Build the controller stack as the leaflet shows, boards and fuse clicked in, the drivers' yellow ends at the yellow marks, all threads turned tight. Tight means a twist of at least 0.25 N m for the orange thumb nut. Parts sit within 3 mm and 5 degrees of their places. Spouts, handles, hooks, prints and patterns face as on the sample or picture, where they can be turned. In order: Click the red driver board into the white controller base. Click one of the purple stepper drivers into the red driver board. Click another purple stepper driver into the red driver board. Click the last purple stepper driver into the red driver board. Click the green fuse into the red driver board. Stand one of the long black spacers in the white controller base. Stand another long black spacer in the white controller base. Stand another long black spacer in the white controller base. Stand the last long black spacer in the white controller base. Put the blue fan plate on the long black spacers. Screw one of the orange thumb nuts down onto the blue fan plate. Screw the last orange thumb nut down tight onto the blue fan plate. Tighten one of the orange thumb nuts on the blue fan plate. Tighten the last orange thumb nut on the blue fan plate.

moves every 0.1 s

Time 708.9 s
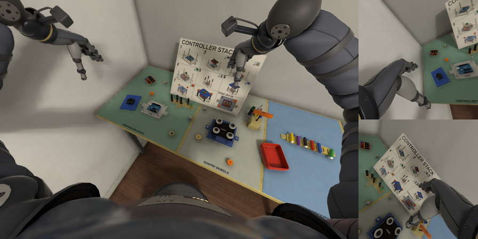C555 R551565346500600500508500600096t515488623i521606624m504606625r487607622l472604602e615553291 L421562352500600500492500400096t515512623i521394624m504394625r487393622l472396602e375561280 E505555

hold
Lm500502500
Li498500500m500519499r500511501l500502501
Li496500500m500544485r500542494l502524507
Li495500500m501556462r502564467l506554496
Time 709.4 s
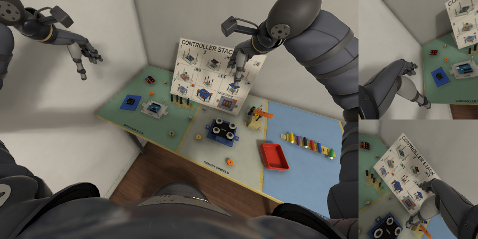C555 R551565346500600500508500600096t515488623i521606624m504606625r487607622l472604602e615553291 L421562352500600500492500400087t515512623i518395624m504426618r487420621l473409608e375561280 E505555

Li496500500m502543456r503553448l507562468
Lm502520467r502525452l504540454
Lm501505486l502513464
Lm501501493
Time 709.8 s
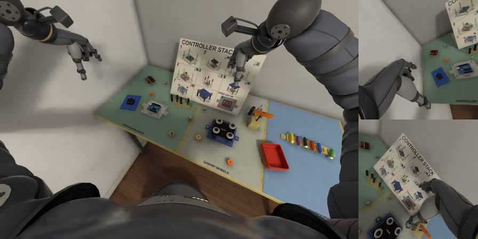C555 R551565346500600500508500600096t515488623i521606624m504606625r487607622l472604602e615553291 L421562352500600500492500400072t515512623i515395624m506457579r490460568l478461564e375561280 E505555

Lm500500495r500500498
Lr500500499l501500498 B500500495
B500500482
R501500500 L501500500l500500498 B500500465
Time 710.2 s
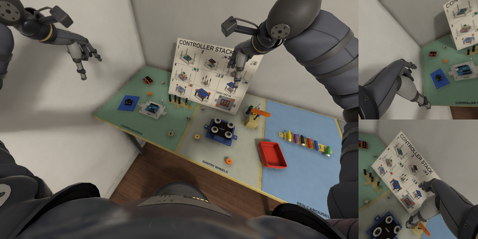C555 R551565346500600500508500600096t515488623i521606624m504606625r487607622l472604602e615553293 L421562352500600500492500400072t515512623i515395624m506457574r490460566l479461562e375561278 E505555

Ll500500498 B500500449
R503500499 L504499501 B500500438
R503500499 Ll500500498 B500500432
B500500432
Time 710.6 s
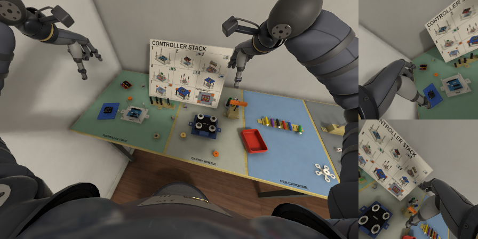C555 R552566346500600500508500600096t515488623i521606624m504606625r487607622l472604602e614553294 L421562352500600500492500400072t515512623i515395624m506457574r490460566l478461560e373562277 E505555

B500500437
B500500447
B500500462
R498500500 L498500499 B500500480
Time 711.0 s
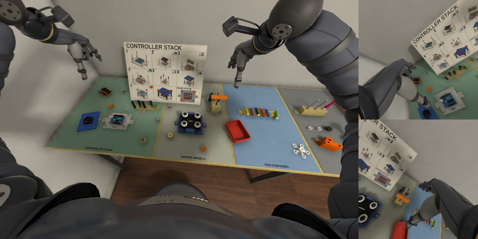C555 R552566346500600500508500600096t515488623i521606624m504606625r487607622l472604602e615553292 L421562352500600500492500400072t515512623i515395624m506457574r490460566l478461560e374562280 E505555

hold
R497499500 L497500499
hold
R500500500
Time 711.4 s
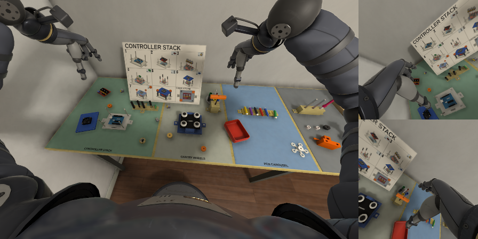C555 R551565346500600500508500600096t515488623i521606624m504606625r487607622l472604602e616553291 L421562352500600500492500400072t515512623i515395624m506457574r490460566l478461560e375561280 E505555

L501500500
hold
hold
E502500
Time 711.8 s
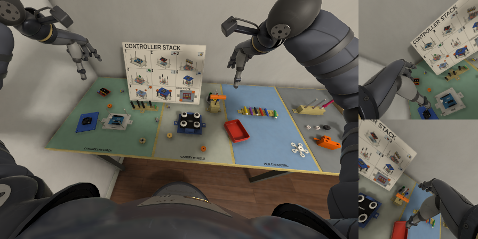C555 R551565346500600500508500600096t515488623i521606624m504606625r487607622l472604602e616553291 L421562352500600500492500400072t515512623i515395624m506457574r490460566l478461560e375561280 E505555

E519498
E547496
E573494
E582493
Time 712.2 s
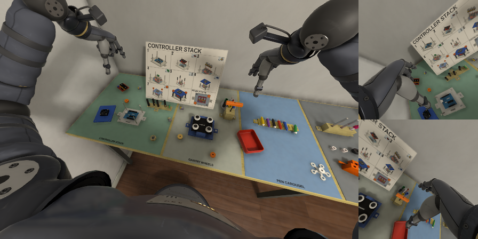C554 R573566334500600500528500596096t515488623i521606624m504606625r487607622l472604602e625553268 L446563365500600500472500404072t515512623i515395624m506457574r490460566l478461560e387562304 E516554

E567494
hold
hold
hold
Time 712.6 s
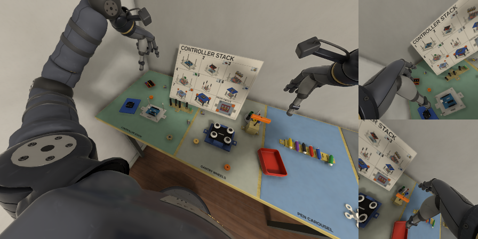C553 R590566319500600500545500590096t515488623i521606624m504606625r487607622l472604602e630554244 L471563373500600500455500410072t515512623i515395624m506457574r490460566l478461560e402562323 E527553

hold
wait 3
L498504504t500492502i500513502
L496509509500501500500t500488501i500517501
L493518518501503501500i500515501
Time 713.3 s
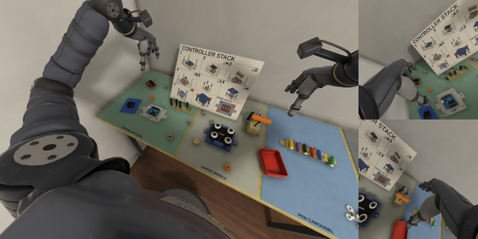C553 R591566319500600500545500589096t515488623i521606624m504606625r487607622l472604602e630554244 L471565375500600500455500411060t515506625i515406626m506457574r490460566l478461560e402563323 E527553

L491526526501506502500t500489500i500504500
L488532532502509503500t500498500i500502500
L486536536503510504500t500489501i500514500m500500499r500500498l501500499
L486538537503510504500t500497500i500503500m500500501r501500500l501500500
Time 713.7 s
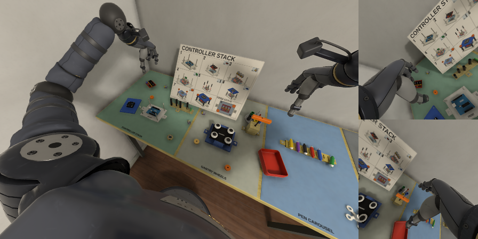C553 R591566319500600500545500589096t515488623i521606624m504606625r487607622l472604602e630554244 L466577388496600502445500417047t515497625i515414625m506457574r490460566l478461559e400566321 E527553

L486538537503510504500t500496500m500500501
L486538538503511503500t500501500i500498500m500500501r500500501
L486538538504511503500t500499500i500498500
L486538537504510503500
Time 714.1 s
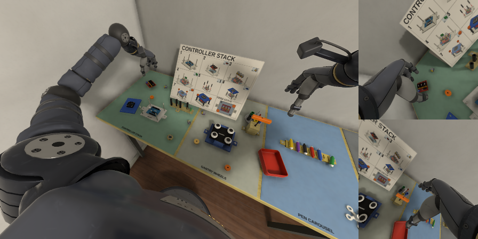C553 R591566319500600500545500589096t515488623i521606624m504606625r487607622l472604602e630554244 L460594404492599507432500427042t515494625i515416626m506457575r490460566l479461559e404571322 E527553

L486538537504510503500
L487539536504511503500
L488539534504510503500
L490538528504509502500
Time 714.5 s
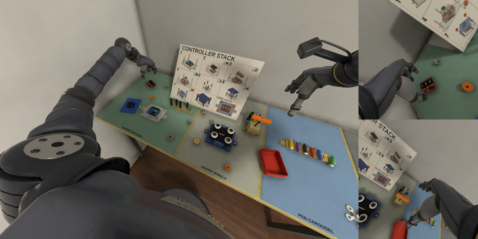C553 R591566319500600500545500589096t515488623i521606624m504606625r487607622l472604602e630554244 L454611420489598513422500438042t515493625i515414626m506457575r490460566l479461559e413576327 E527553

L493535521503507502500
L497527512
L499517504
L500508500
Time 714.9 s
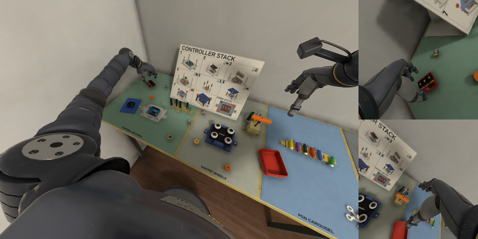C553 R591566319500600500545500589096t515488623i521606624m504606625r487607622l472604602e630554244 L451623426488598516418500443042t515493625i515414626m506457575r490460566l479461559e419579329 E527553

hold
hold
hold
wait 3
L500501500
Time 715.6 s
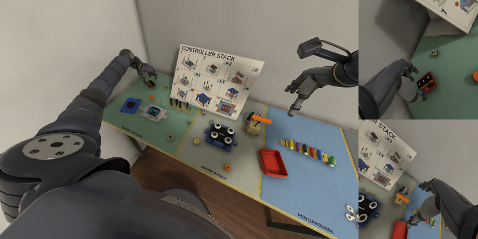C553 R591566319500600500545500589096t515488623i521606624m504606625r487607622l472604602e630554244 L452623426488598517418500442042t515493625i515414626m506457575r490460566l479461559e419579329 E527553

L500504500500501500500
L500508500
L499510500
L499512500
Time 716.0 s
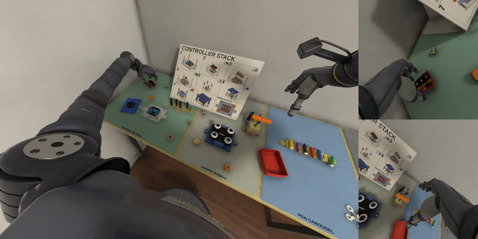C553 R591566319500600500545500589096t515488623i521606624m504606625r487607622l472604602e630554244 L451627426488598517418500443042t515493625i515414626m506457575r490460566l479461559e420580329 E527553

L500512500
L500509500
L500505500
hold
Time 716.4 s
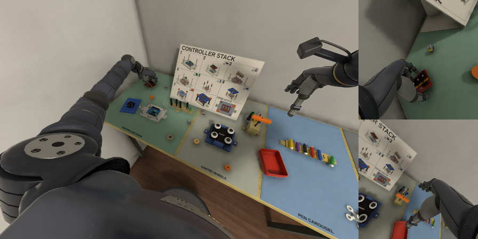C553 R591566319500600500545500589096t515488623i521606624m504606625r487607622l472604602e630554244 L451630426488598517418500443042t515493625i515414626m506457575r490460566l479461559e421581329 E527553

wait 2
Lt500497500i500504500
hold
Li500504500
Lt500497500i500504500
Li500504500
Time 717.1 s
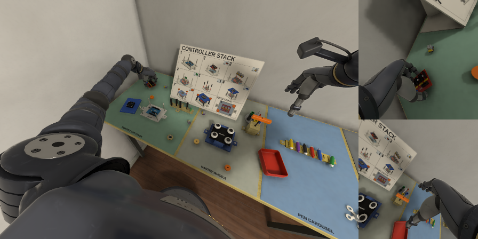C553 R591566319500600500545500589096t515488623i521606624m504606625r487607622l472604602e630554244 L451630426488598517418500443036t515489625i515420626m506457575r490460566l479461559e421581329 E527553

Lt500497500i500505500
Lt500497500i500505500
Lt500500499i500501500
Lt500495499i500505499m500500498r500500499l500500499
Lt501491499i501509499m500500497r500500497l500500497
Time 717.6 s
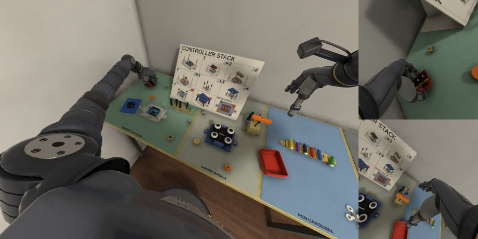C553 R591566319500600500545500589096t515488623i521606624m504606625r487607622l472604602e630554244 L451630426488598517418500443034t515488624i515422625m506457574r490460566l479461559e421581329 E527553

L500497500t501490500m500500497l501500497
L500492500t500488499i501511498m500500497r500500497
L501485495500499500500m500500497r500500497l501499497
L503480487500498500500m500500497
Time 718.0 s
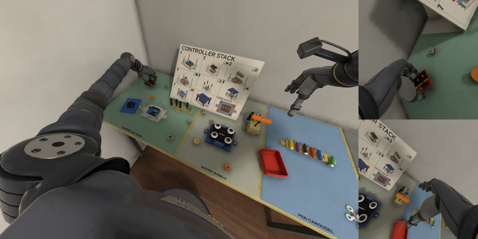C553 R591566319500600500545500589096t515488623i521606624m504606625r487607622l472604602e630554244 L452626424488598517418500442033t515487624i515423625m506456570r490460562l479461555e420581328 E527553

L504478475500495500500i501511499m500500497r500500497e468495484
L506479463500492500500m500500497r500500497l500500498
L509481454500491500500
L511483451500490500500t501489499m500500497r500499497l500500498
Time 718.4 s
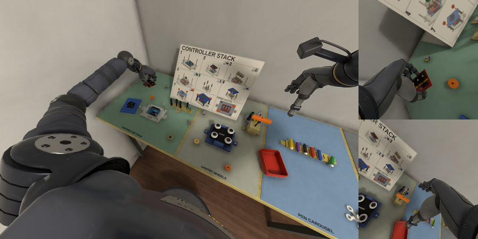C553 R591566319500600500545500589096t515488623i521606624m504606625r487607622l472604602e630554244 L455617408486598516425500433032t515487624i515423626m506456567r490460559l479460553e404578320 E527553

L511485450500490499500
L511485449499490499500m500500497l500499499
L511485449499490500500
L511486450499489500500m500499498r499499499l500499499
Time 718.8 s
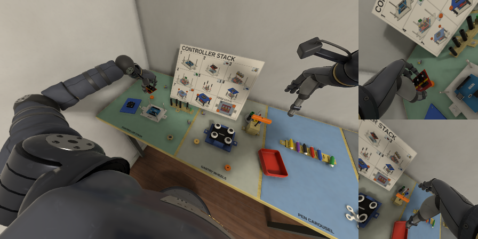C553 R591566319500600500545500589096t515488623i521606624m504606625r487607622l472604602e630554244 L459611387484598514436500423032t515487624i515423626m506456563r490459557l479459552e392570311 E527553

L511488450499489500500
L510492451499490500500
L509501456500491500500r500498499l500499500
L507512465500492500500
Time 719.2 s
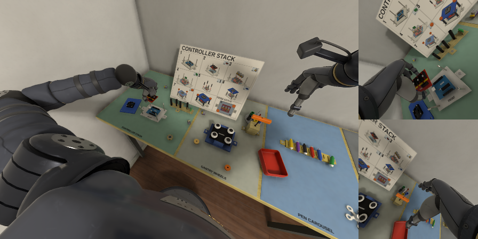C553 R591566319500600500545500589096t515488623i521606624m504606625r487607622l472604602e630554244 L463610367482598512448501415033t515487624i515423626m506455563r490458556l478458551e386562306 E527553

L505523476499493500500
L503530486499494500500
L502529492499496499500
L501522497
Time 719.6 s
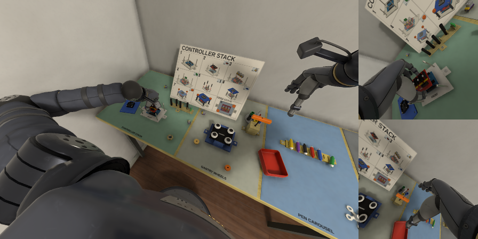C553 R591566319500600500545500589096t515488623i521606624m504606625r487607622l472604602e630554244 L465621361482598509454500411033t515487624i515423626m506455563r490457556l478458551e387566305 E527553

L500512499
hold
L500500500
hold
hold
L500500500
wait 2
L500500500
L500501501
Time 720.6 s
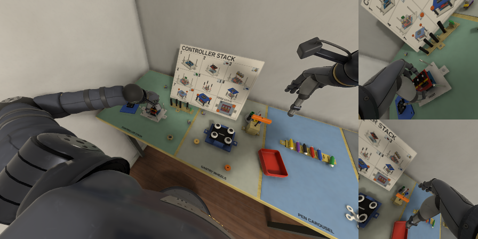C553 R591566319500600500545500589096t515488623i521606624m504606625r487607622l472604602e630554244 L465623361482598509454500411033t515487624i515423626m506455563r490457556l478458551e387567305 E527553

L500503501501499501500
L500504500
L501505499501500500500
L501504500
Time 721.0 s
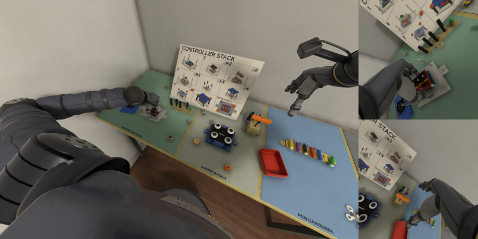C553 R591566319500600500545500589096t515488623i521606624m504606625r487607622l472604602e630554244 L465625361481598510455501411033t515487624i515423626m506455563r490457556l478458551e387569305 E527553

L500503500501500500500
L499502500
hold
L500500500
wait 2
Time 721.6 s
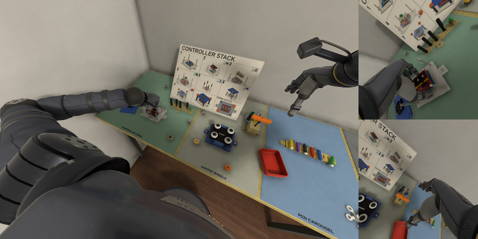C553 R591566319500600500545500589096t515488623i521606624m504606625r487607622l472604602e630554244 L465626362481598511455501411033t515487624i515423626m506455563r490457556l478458551e388569305 E527553

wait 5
Lt500495500i500506500
L500501500t500501500i500501500
Lt500502500i500499500
L500499500t500502500i500497500
L500495500t500503500i500496500
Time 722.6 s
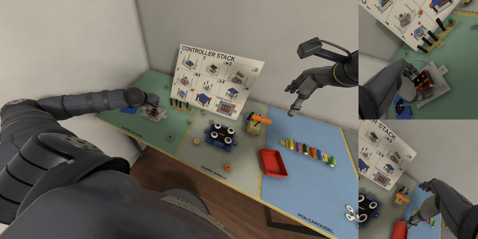C553 R591566319500600500545500589096t515488623i521606624m504606625r487607622l472604602e630554244 L465626362481598511455501411037t515490624i515421626m506455563r490457556l478458551e388569305 E527553

L500492500499500498500t500505500i500493500m500501503r500501502l500501501
L499488499497500496500t500502500m500501506r500500504l501502505
L497485497496500494500m500500507r500501505l500501503
L494488492496500493500i500499500m500500506r500503505l501501506
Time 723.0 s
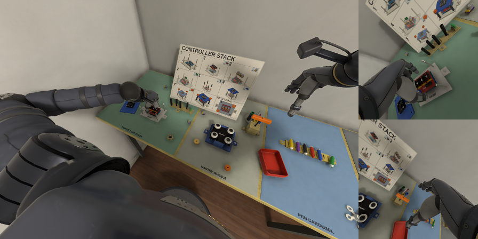C553 R591566319500600500545500589096t515488623i521606624m504606625r487607622l472604602e630554244 L464621361488599507455501411042t515492624i515414626m506456569r490458560l478460555e386563304 E527553

L492493487496500492500m500500506r500503504l500501504
L491497485496500492500r500502503
L490499485495500493500r500500502
L493502489496500495500m500500501r500500502l501500501
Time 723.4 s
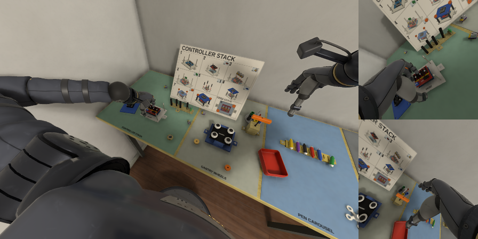C553 R591566319500600500545500589096t515488623i521606624m504606625r487607622l472604602e630554244 L461619355498600501455500411042t515492624i515414626m506456574r490460564l478461558e382545300 E527553

L496503494498500497500l501500501
L499503498r500500502
hold
L500500500
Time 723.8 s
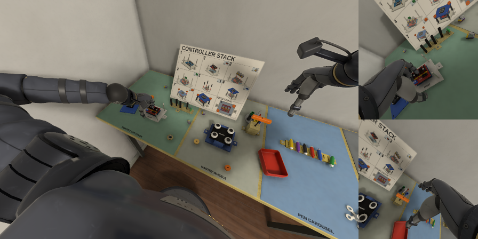C553 R591566319500600500545500589096t515488623i521606624m504606625r487607622l472604602e630554244 L460620353500600500455500411042t515492624i515414626m506457574r490460566l479461559e382541299 E527553

hold
L500500500
L500505500
L500511500
L500513500
